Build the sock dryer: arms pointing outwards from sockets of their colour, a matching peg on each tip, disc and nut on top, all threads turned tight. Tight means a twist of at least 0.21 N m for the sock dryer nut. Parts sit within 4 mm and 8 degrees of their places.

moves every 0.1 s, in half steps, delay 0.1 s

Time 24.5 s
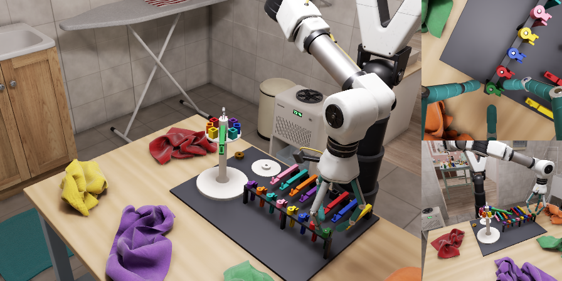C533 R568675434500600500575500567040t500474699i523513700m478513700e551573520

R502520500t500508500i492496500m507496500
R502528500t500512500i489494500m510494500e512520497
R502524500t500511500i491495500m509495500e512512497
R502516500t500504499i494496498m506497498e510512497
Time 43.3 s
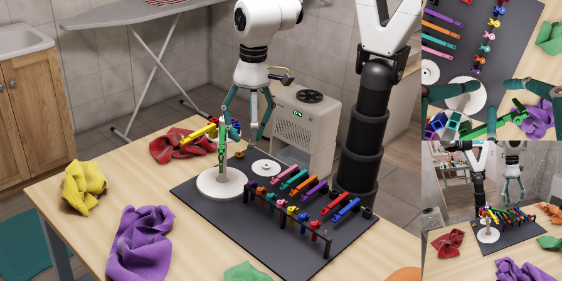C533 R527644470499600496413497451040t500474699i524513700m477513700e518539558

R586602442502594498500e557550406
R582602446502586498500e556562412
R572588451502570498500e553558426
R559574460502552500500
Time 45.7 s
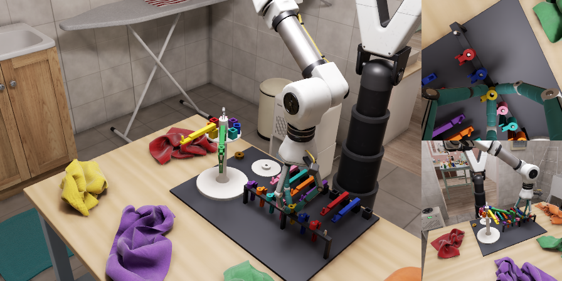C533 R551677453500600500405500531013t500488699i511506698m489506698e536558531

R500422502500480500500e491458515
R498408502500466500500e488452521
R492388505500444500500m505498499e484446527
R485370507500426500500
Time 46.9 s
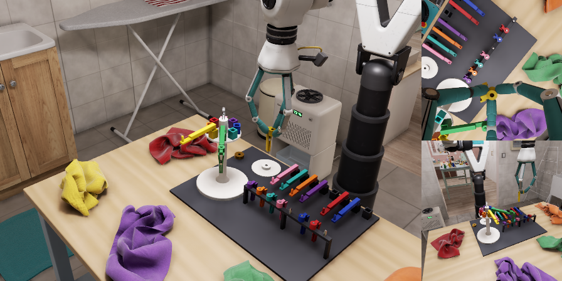C533 R535625459499600498441497420012t500488698i511506698m489506699e524536551

R399480537502388504500e463526545
R395496537502386504500e465532542
R393510536502386504500e467536538
R393522535500386504500e468544534
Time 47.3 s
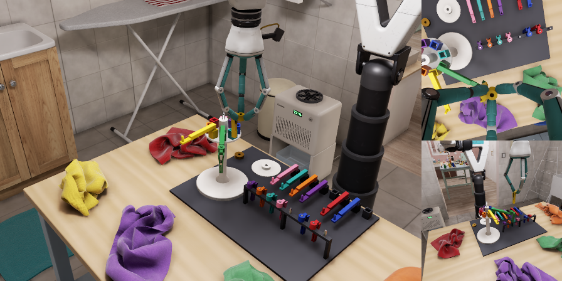C533 R517621465499600497503497400012t500488698i511506698m489506699e517539559

R393532533500388504500e472546530
R395538533500388506500e474548522
R405542533502390506500e480544525
R419540536502396506500e482538525
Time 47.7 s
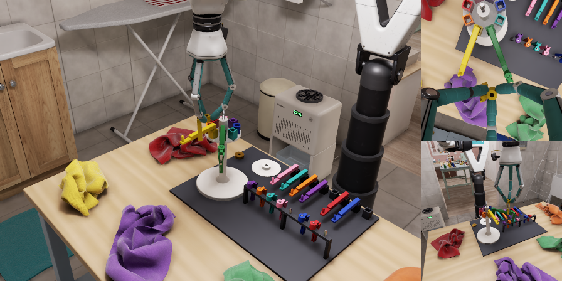C533 R498626471499600496564498423012t500488698i511506698m489506699e512546565

R441536536502420506500
R462528533500446504500
R482516523500472504500i495499499
R493506512
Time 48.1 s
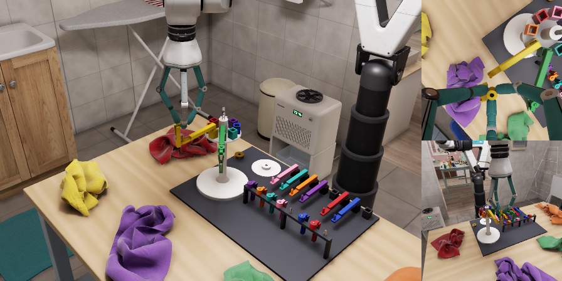C533 R485633477498600496594501465012t500488698i511506698m489506699e508552570

R502500502500496502500
Ri495498498
R504498500
hold
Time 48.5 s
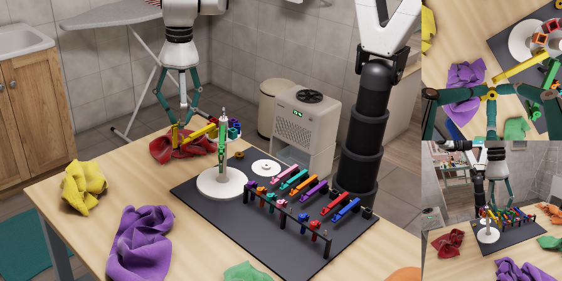C533 R484634478497600496595501469012t500488698i511507699m489506699e508552571

R504504500502494498500i496498499
R506514500508484495500
R508524501511480493500
R508530501508482495500
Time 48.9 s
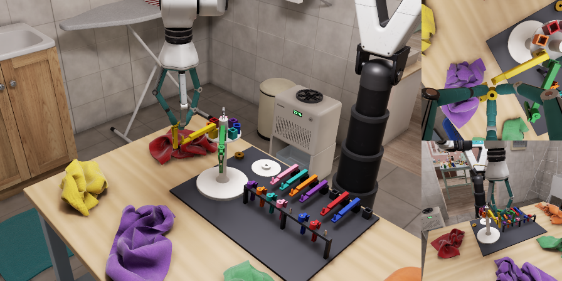C533 R485635478498600497596501472013t500488698i511507699m489506699e509553569

R506528500
R506524502
R504522502502498500500m506498498
R504522500
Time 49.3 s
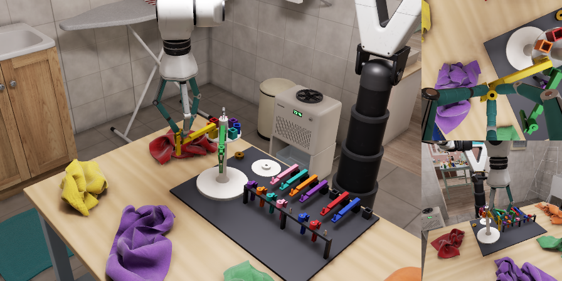C533 R485640479501600501598499480012t500488698i511507699m489506699e509557566

R502520500506500494500
R500514498511500487500
R500508498513500485500
hold
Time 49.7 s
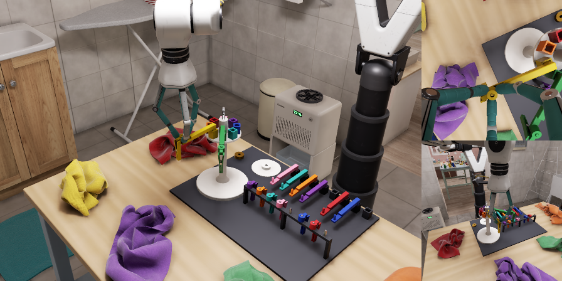C533 R485644479506600505598495480012t500488698i511507699m489506699e512560561

hold
hold
Ri495498498
hold
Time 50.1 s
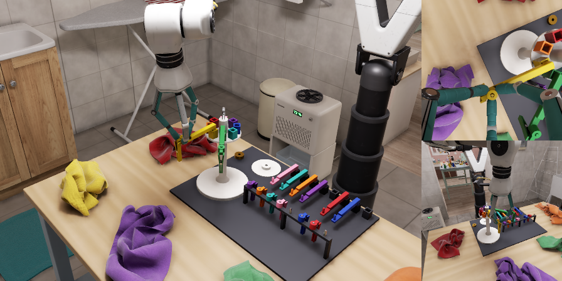C533 R485644479509599508598493480012t500488698i511507699m489506699e513560559

R504498500t500502499i496498499m504499499
Rt500501500i499500500m501500500
Rt500499500i501500500m499500500
Rt500498500i501501500m499501500
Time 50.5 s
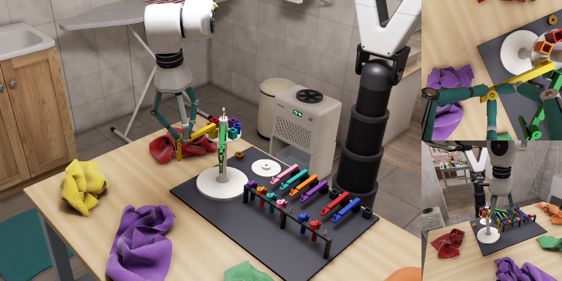C533 R485644479509599508598493480013t500488698i511507699m489506699e513560559

hold
hold
hold
R504492500t500498500i503501500m497501500
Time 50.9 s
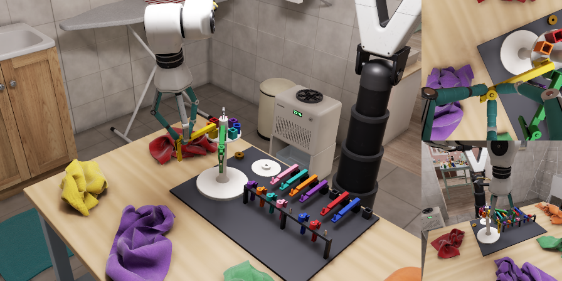C533 R485644479509599508598493480016t500486698i512507699m488507699e513560559

R504484500t500491501i508504500m492504500
R504470500t500487501i511506500m489506500
R508460503e502478498
R529454508
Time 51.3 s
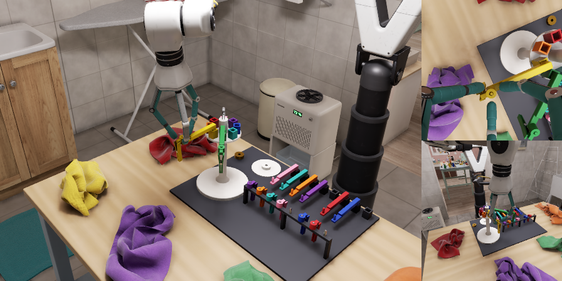C533 R485642479509599508598493480036t500475699i521512699m479512699e513559559

R557452514
R593460521t500499500
R623470523
R641490520e487478537
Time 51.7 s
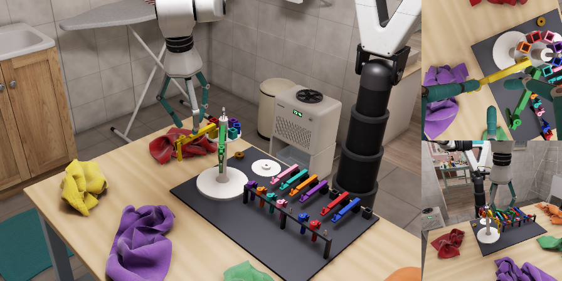C533 R493635480508599508598494480042t500473699i524514699m477513699e511554564

R647508517e492486526
R645532514500506500500e497494508
R640550512500516502500
R634566512500532504500
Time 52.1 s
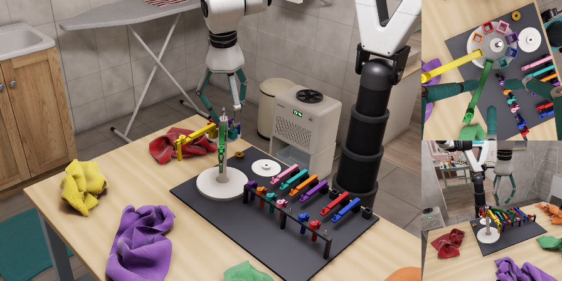C533 R520637484507599508597494478043t500472699i524514699m477513699e509550569

R628578511497548508500
R623590513495560510500
R617596514493566510500
R613600516493566510500e508538471
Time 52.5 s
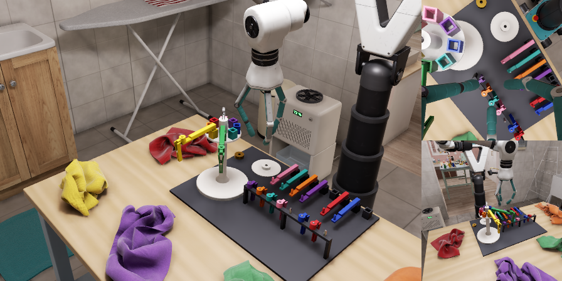C533 R541651486504600504588499452043t500472699i524514699m476513699e510555566

R609602518493560508500e513546463
R605604521496542506500e515554461
R599602523496524502500e515560461
R585590522e516560467
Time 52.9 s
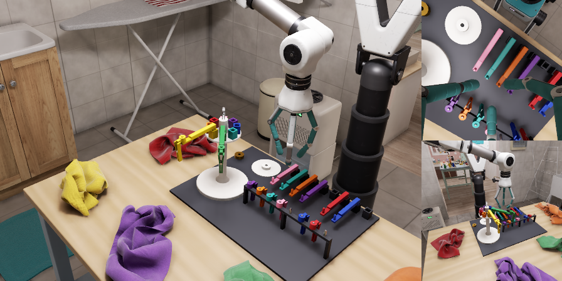C533 R556667488500600501570501428043t500472699i524514699m476513699e512560560

R569574519498504500500
R553558518
R539542513
R524524508
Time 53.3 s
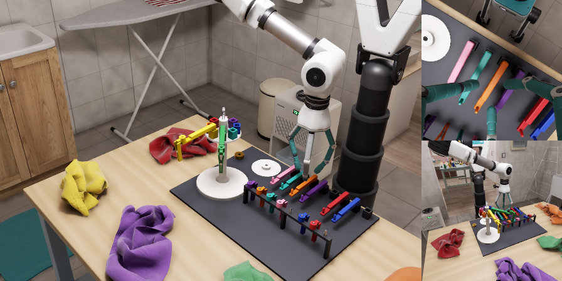C533 R569682492500600500566500425043t500472699i524514699m476513699e515571554

hold
hold
hold
R504512502t500502500i498499500m501499500
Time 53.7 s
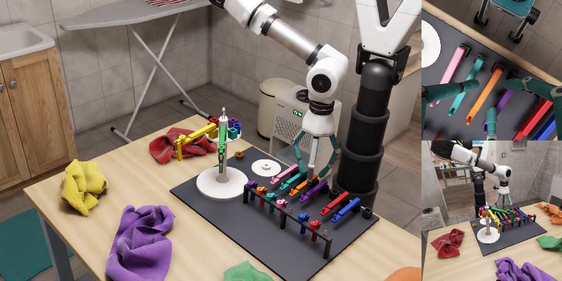C533 R571684492500600500566500425043t500472699i524514699m476513699e516572554

R504524502t500508500i493496500m506497500
R504530502t500511500i490495500m509495500
R502526502t500512500i490495500m509495500
R502516500t500502500i498499500m502499500
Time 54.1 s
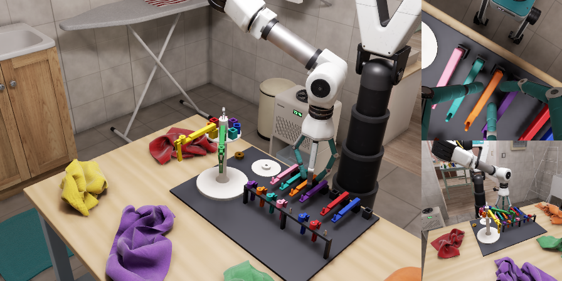C533 R571688493500600500566500425025t500481699i516509699m483510699e516575553

Rt500506498i493496498m507496498
Rt500500501i498498500m503498500
Rt500499501
Rt500501499i500499500m499500500
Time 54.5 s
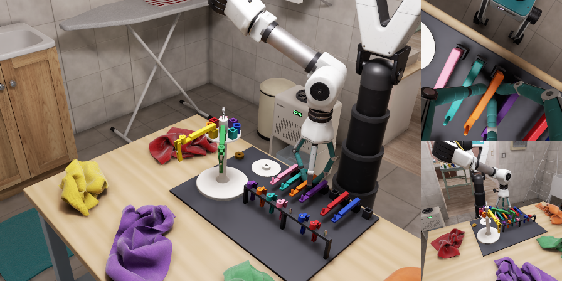C533 R571690493500600500567500425016t500484700i511507699m488507699e516576553

Rt500506497i494496497m505497497
R504496502500500502500
R504492502498500504500t500506499i494496498m506496499
R504486500t500506499i496496499m503496500
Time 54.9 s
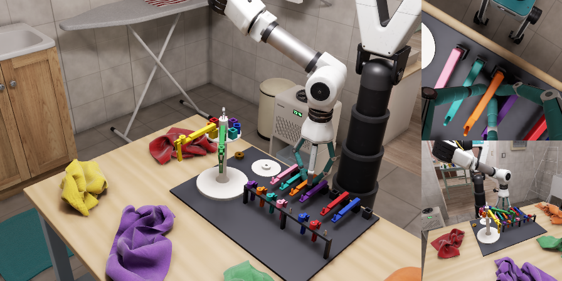C533 R571690493500600500567500425013t500485698i509507698m491507697e516576553

R504482500i496496499m503497499
R502476500
R502468500
R500454498
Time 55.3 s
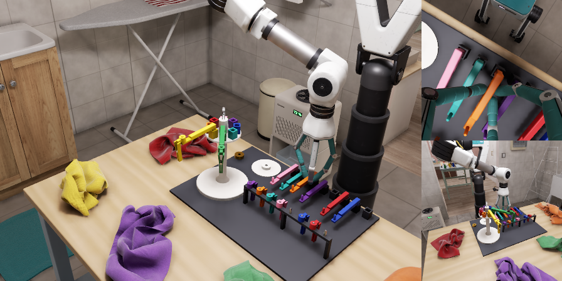C533 R571687493499600499566500425011t500485699i508506698m492507698e516575553

R496436500500504500500e491458511
R480414505500510500500e482440525
R463392511500516500500
R444384526502522500500
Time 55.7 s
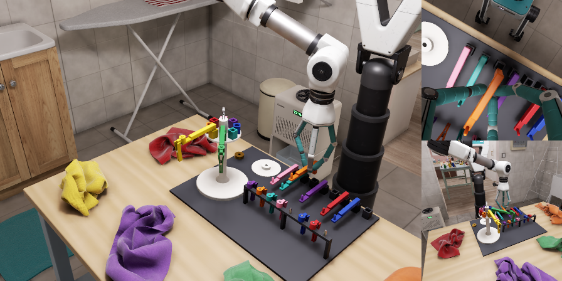C533 R568673493499600499563500422011t500485699i508507698m492507697e513565558

R433380537502526502500
R422386549502528502500e467424596
R418392554502530502500
R412398556502532502500
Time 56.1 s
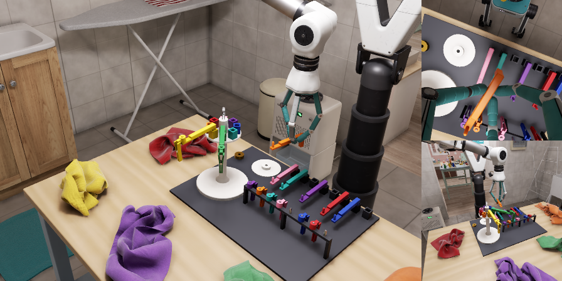C533 R557656499498600499552500414011t500485699i508507698m492507697e509555568

R406404557502534502500
R400410555502534502500
R394416553500534502500e490466610
R386424546500534502500e495474600
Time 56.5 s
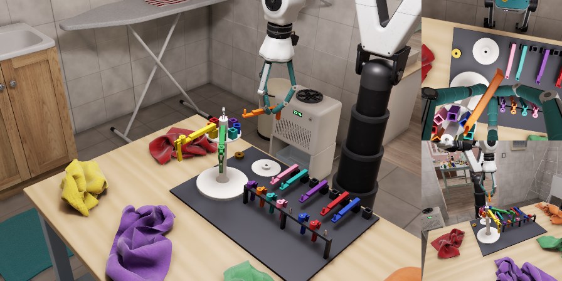C533 R540640509497600500534501406011t500485699i508507698m492507697e505546587

R379434539502534504500e498480586
R372448523502534504500
R367464505502534502500
R373486477500532502500
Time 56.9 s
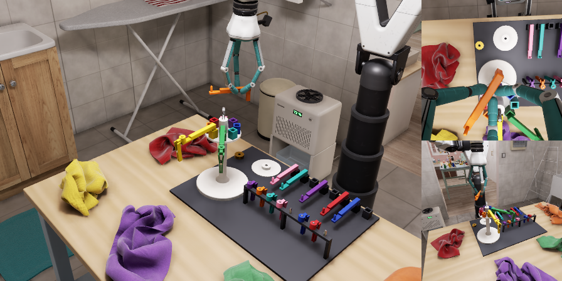C533 R516629515496600500512501401011t500485699i508507698m492507697e504543604

R383508452500528502500e498512466
R410526439500522504500
R438536439500516504500
R466536449500510504500
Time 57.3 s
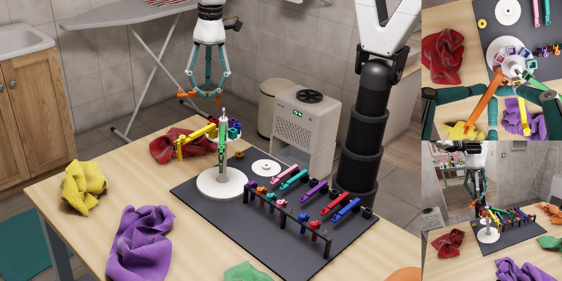C533 R499631508496600501498501400011t500485699i508507698m492507697e504544599

R482534465
R493522479
hold
hold
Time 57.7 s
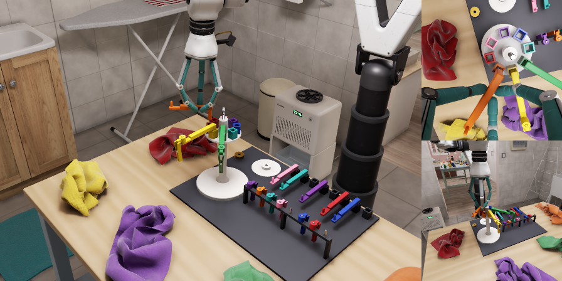C533 R495637502495600502495501400011t500485699i508507698m492507697e504547591

hold
hold
R504506500502502500500
R506516498504502500500
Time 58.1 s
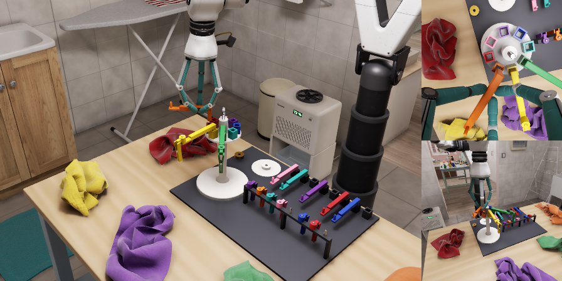C533 R495637501495600501495501400011t500485699i508507698m492507697e504547591

R506520498
R504520498
R504520500502500500500
R504522502
